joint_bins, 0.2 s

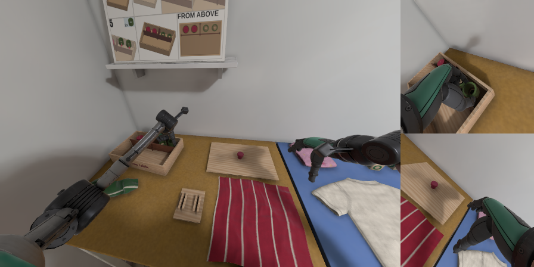R joints 35 45 -16 116 45 -78 18, 548 -224 129, 10 5 -99, 96 25 11, 96, tips 15 -12 123, 21 106 124, 4 106 125, -13 107 122, -28 104 102. L joints 52 31 -31 83 11 -91 82, 649 317 58, 17 -11 -98, -49 -87 2, 21, tips 15 -21 124, 15 -70 125, 7 -45 63, -10 -43 56, -22 -42 51. Torso joints 207. Base. Head 14 26. Camera 165 22 491, 78 22 -58, 24 -97 -4

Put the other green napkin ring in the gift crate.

128 128 128 128 128 128 128 255 128 128 128 128 128 128 128 128 128 128 128 128 128 128 128 125 127 127 126 126 132 130 15 128 128 128 128 128 128 128 128 128 128 128 128 128 128 128 128 128 128 128 128 128
